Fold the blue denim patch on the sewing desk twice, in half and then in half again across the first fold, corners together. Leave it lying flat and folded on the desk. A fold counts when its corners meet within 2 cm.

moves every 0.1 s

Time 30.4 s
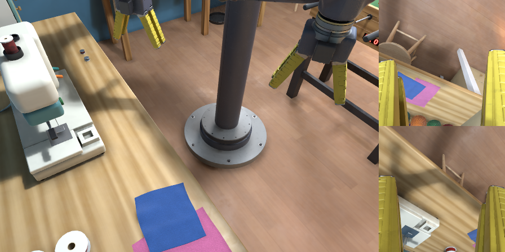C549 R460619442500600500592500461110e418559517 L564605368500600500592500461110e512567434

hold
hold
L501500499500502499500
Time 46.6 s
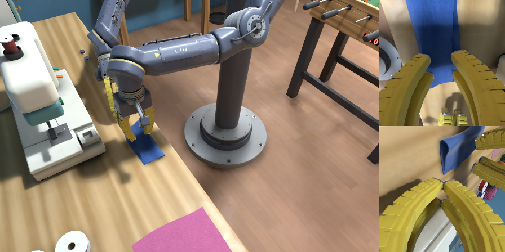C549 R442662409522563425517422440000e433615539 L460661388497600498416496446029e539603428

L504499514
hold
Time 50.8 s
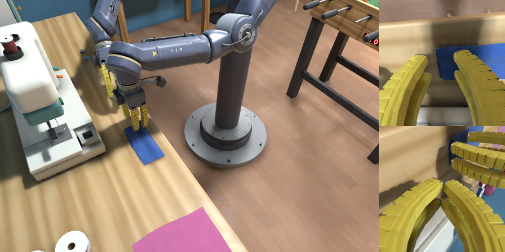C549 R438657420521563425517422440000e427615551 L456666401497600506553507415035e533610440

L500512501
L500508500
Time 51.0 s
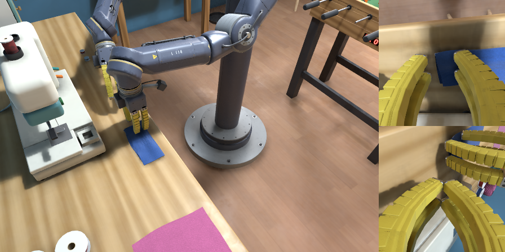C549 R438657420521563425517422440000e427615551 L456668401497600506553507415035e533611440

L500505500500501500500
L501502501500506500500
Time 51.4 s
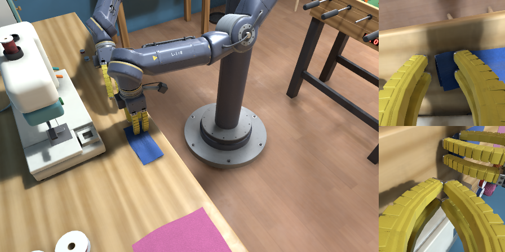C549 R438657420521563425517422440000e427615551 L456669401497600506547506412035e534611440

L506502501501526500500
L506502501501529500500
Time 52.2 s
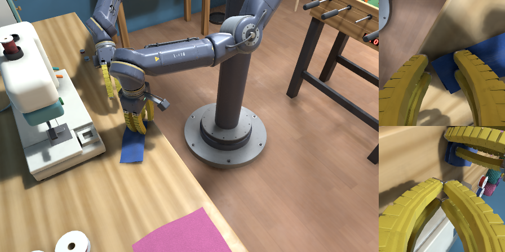C549 R438657420521563425517422440000e427615551 L461669401503600506462506408035e537610437

L510502504501530500500
L511502504501530499500
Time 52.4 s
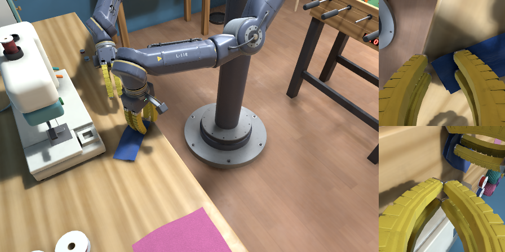C549 R438657420522563425517422440000e427615551 L463669402503600505443506418035e539612436

L512502505501529499500
L515502504500529499500
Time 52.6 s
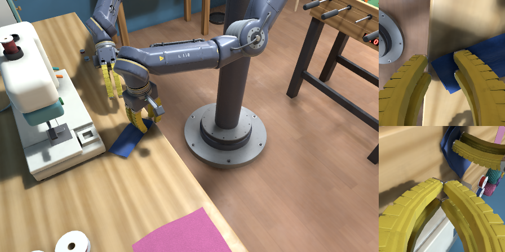C549 R438657420522563425517422440000e427615551 L465669403505600504427506432035e541613435

R500500499 L516502504499527501500
R499501496 L516505506495514507500
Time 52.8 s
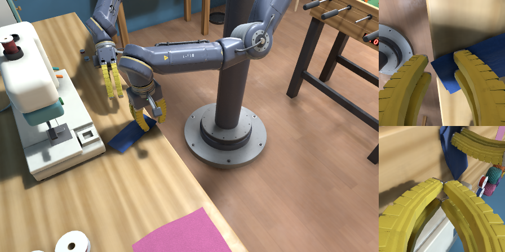C549 R438657420522563425517422440000e427615551 L469669404505600502414505449035e546615435

R499502491 L514507508491501515500
R500503486 L513508508489497521500
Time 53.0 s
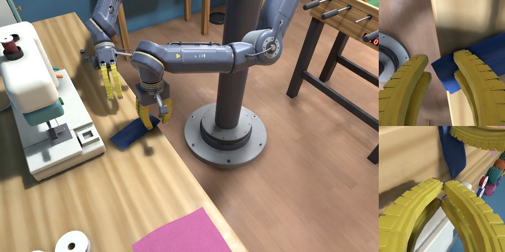C549 R438658419522563425517422440000e428615549 L471670405497600498413497451035e556622435

R499505483 L511509506487498523500
R499505481 L508509504486500523500
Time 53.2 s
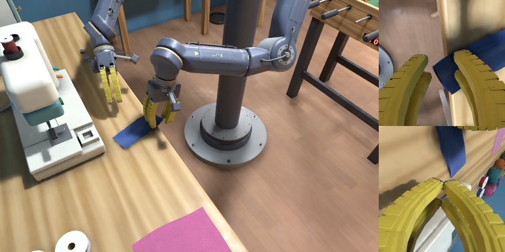C549 R438659415522563425517422440000e429614545 L473671407477596486418473450035e569629438

R498505481500501500500 L505508503486500523487
R498505481 L503508501487500522500
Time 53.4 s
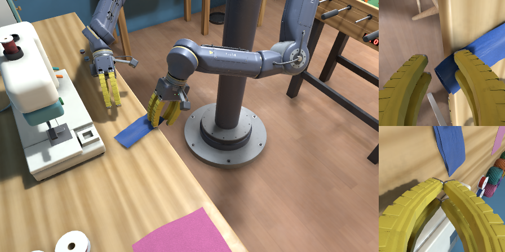C549 R438660411522563425517422440000e431614541 L474673407461589476424454454036e580634441

R498505481 L501506500488501520477
R498505481500501501500 L498503499493501512500
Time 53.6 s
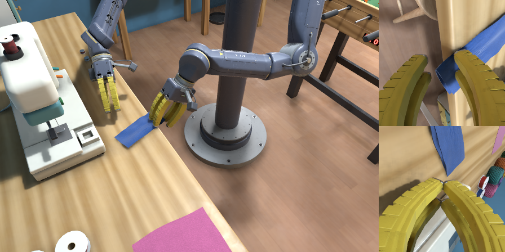C549 R437661407522563425517422440000e433613536 L474674407448579469432439459036e589637444

R499504481 L497501498497500504464
R498505482500501500500 L496500498
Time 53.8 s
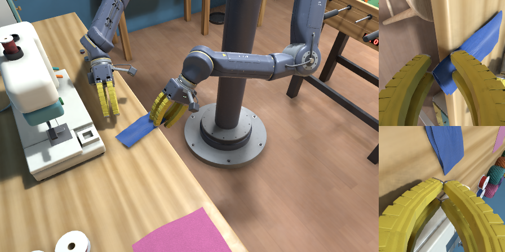C549 R437662402521563425517422440000e436612531 L473673407444576467435435461020e590638445

R498505482 L497501498
R499504485 L496501497
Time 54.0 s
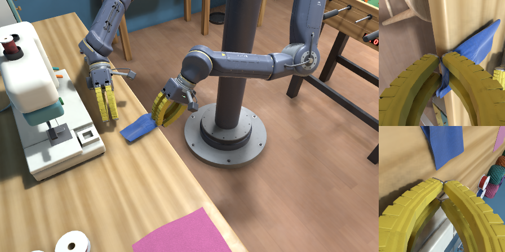C549 R437663398521563425516422440000e438611527 L473673406445576467435435461002e589637445

R499503489 L494499496
R499502495 L495499496
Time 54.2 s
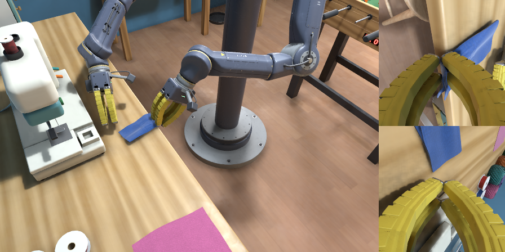C549 R437663396521563425516422440000e440610524 L472672406445576467434436461002e588637444

hold
R499500500
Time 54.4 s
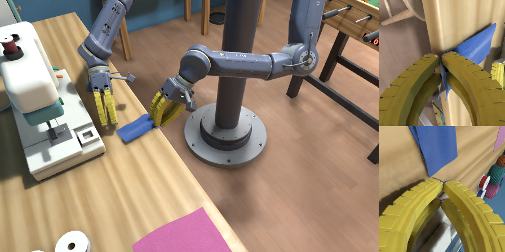C549 R437664395521563425516422440000e440610523 L472672406445576467434436461002e588637444

hold
R501502498
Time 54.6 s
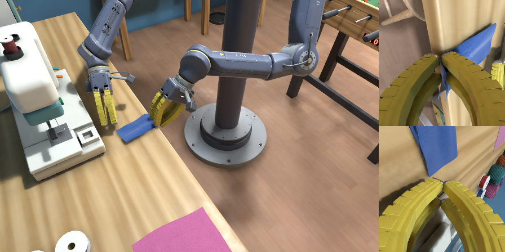C549 R436664395521563425516422439000e440610523 L472672406445576467434436461002e588637444

R504507492501494500500 L498500499502500497500
R508512486501489500500 L498498498504500495500
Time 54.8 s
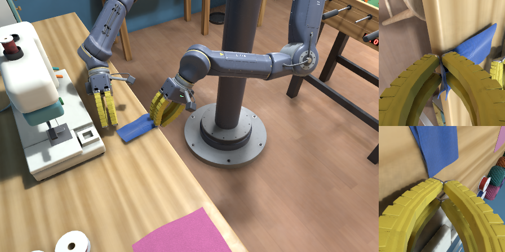C549 R437665394523563426519422440000e442609520 L472672406446578468433437460002e587636443

R508511488500491500500 L498494498505500491500
R504508496 L499489498506499488500
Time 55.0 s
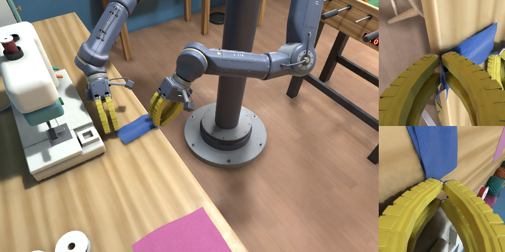C549 R439667391529563428523422441000e447607513 L471671405450582471430442458002e584635442

L495482497508499486500
R500503501 L491478494510498485500
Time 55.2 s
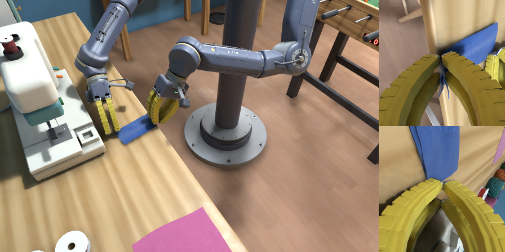C549 R439668391529563428523422442000e448607513 L470667405459588475425452455001e577632439

L485478489510498484500
L480480486510497483500
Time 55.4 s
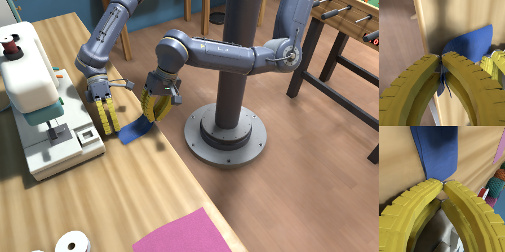C549 R439668391529563428523422442000e448607513 L468663403469593481421464450001e567627435

L476486483510496484500
L475492483510496485500
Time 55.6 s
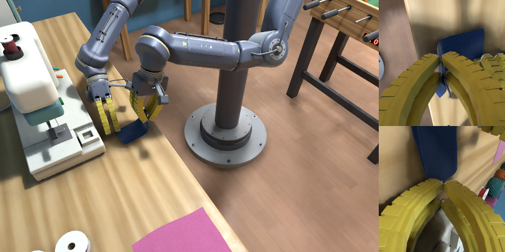C549 R439668391529563428523422441000e448607513 L462659399482598488419478446001e554619433

L478495485507495490500
L482496488503494495500
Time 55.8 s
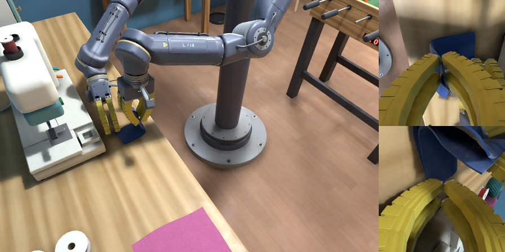C549 R439668391529563428523422441000e448607513 L457658396490599494419488442001e542610432

L487498490500495499500
R500502501 L490498492499498500500
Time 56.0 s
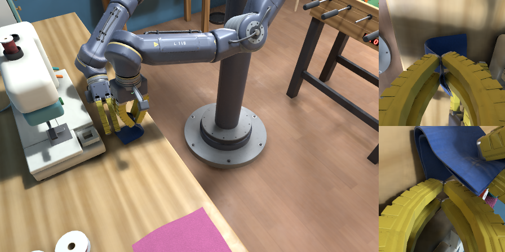C549 R439668391529563428523422441000e448607513 L454658394492600494422490439001e538606432

R499498503 L494499496
R496494508 L497502498
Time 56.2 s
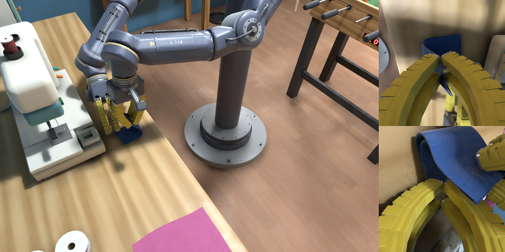C549 R439668392529563428523422441000e447607514 L453657393492600494422490439001e536604432

R491490521 L497507497
R487488533e467510544 L496513496
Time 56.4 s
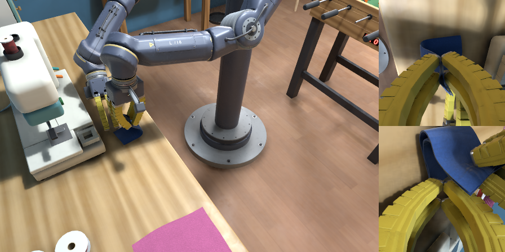C549 R437666395529563428523423441000e443609519 L452659392492599494422490439001e535604432

R486489536 L495516497
R489490531 L495515497
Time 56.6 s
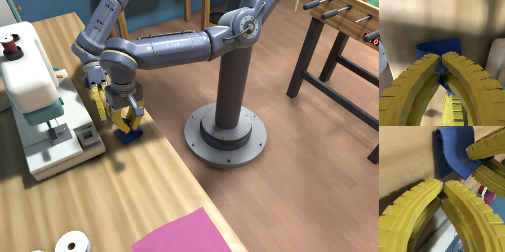C549 R435664402528563428523423441000e435610529 L451661392492599494422490439001e533603433

R494494518 L497509498
L499503499
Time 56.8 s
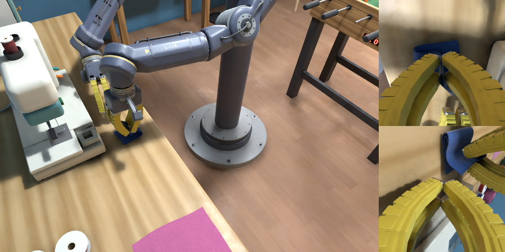C549 R432662408528563428523423441000e432611534 L450664391492599494422490439001e532602433

hold
R500500500
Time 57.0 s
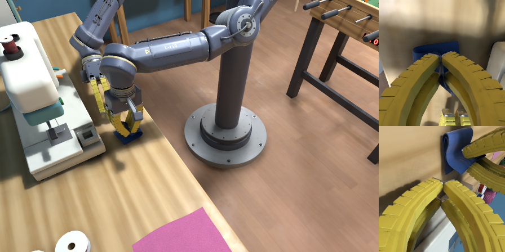C549 R433662408529563428523422441000e432611534 L450664391492599493422490439001e532602433

hold
hold
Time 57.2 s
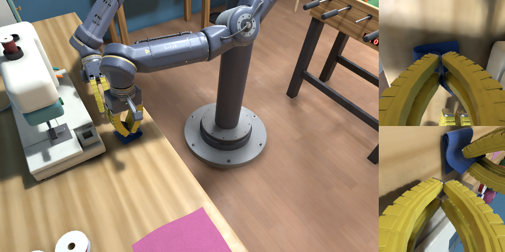C549 R433662408529563428523422441000e432611534 L450664391492599493422490439001e532602433

L498500499500500500516
L496499498500500500537
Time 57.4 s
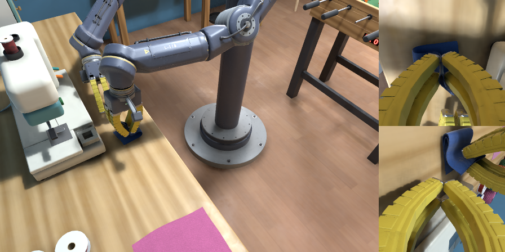C549 R433662408529563428523422441000e432611534 L450664390492599493422490439001e532602433

L494497496
L493496495
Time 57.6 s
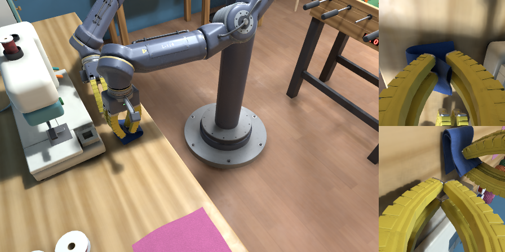C549 R433662408529563428523422441000e432611534 L449664389492599493422490439019e530600433

L495494497501500499500
L497491500502500498500
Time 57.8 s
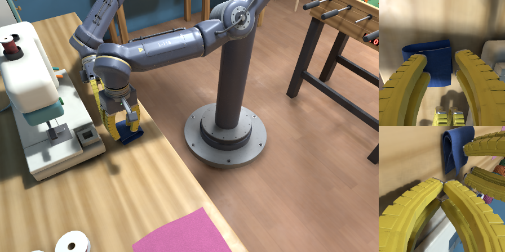C549 R433662408529563428523422441000e432611534 L448662389493600494422491439040e528598433

L497486502504500496500
L496485505505501493500
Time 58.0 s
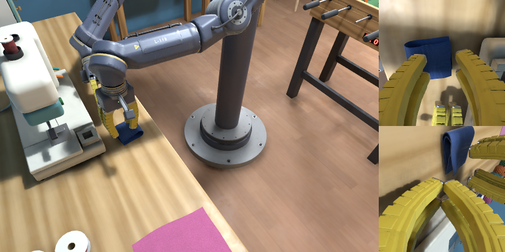C549 R433662408529563428523422441000e432611534 L447659389497600498421496438040e525594434

L496489504503501495500
L499496502501500498500
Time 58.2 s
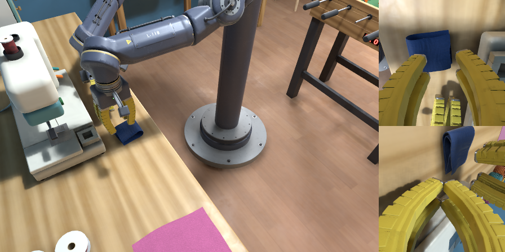C549 R432662408529563428523422441000e432611534 L446657391500600500421500439040e520588435

hold
hold
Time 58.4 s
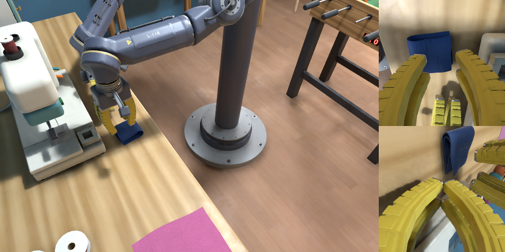C549 R433662408529563428523422441000e432611534 L446657390500600500421500439040e520588435

hold
hold
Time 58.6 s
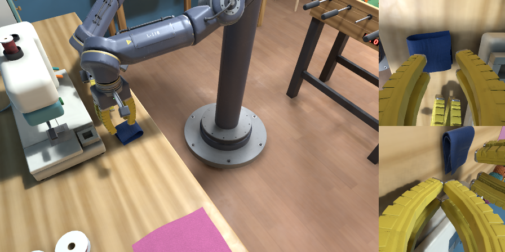C549 R433662408529563428523422441000e432611534 L446657390500600500421500439040e520588435

L501500501
L507502505499500501500
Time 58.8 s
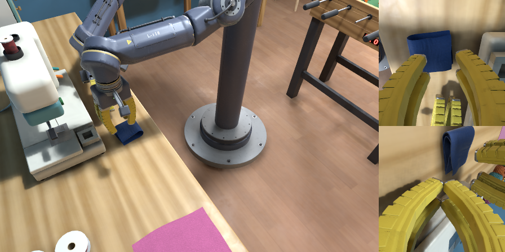C549 R433662408529563428523422441000e432611534 L446657391500600500421500439040e520588435

L513504509498500503500
L514510509498500504500
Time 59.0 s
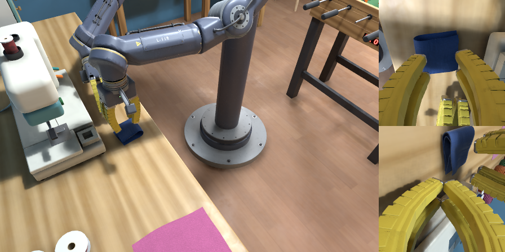C549 R433662408529563428523422441000e432611534 L450658393497600497421496439040e527597434

L510516507498501503500
L505519504498501502500
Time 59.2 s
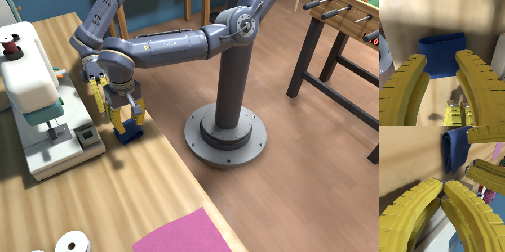C549 R433662408529563428523422441000e432611534 L452662394495600496421493440040e532603434

L502518502500500501500
L500517500502500497500
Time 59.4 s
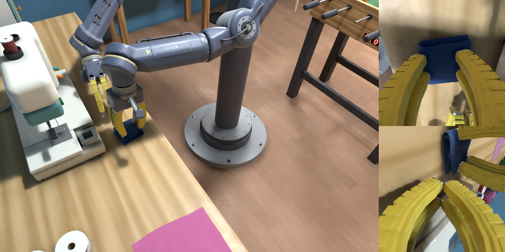C549 R433662408529563428523422441000e432611534 L452666394495600496421494439040e533604435

L499516500504500494500
L499509500503500496500
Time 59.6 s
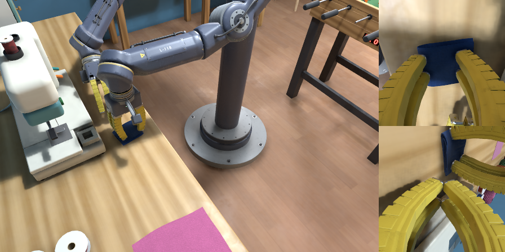C549 R432662408529563428523422441000e432611534 L451669394500600499421499439039e528600436

hold
hold
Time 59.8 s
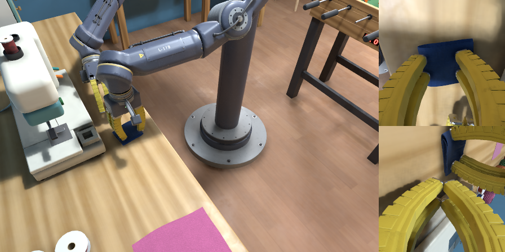C549 R433662408529563428523422441000e432611534 L451669394499600500420499439039e527599436

hold
hold
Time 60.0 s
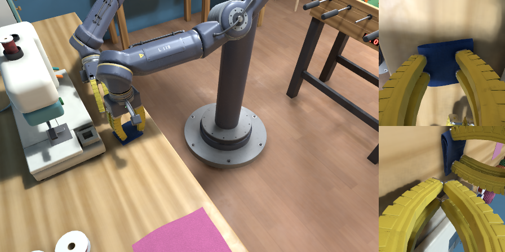C549 R433662408529563428523422441000e432611534 L451669394499600500420499439039e527599436

L501497500
L501489500
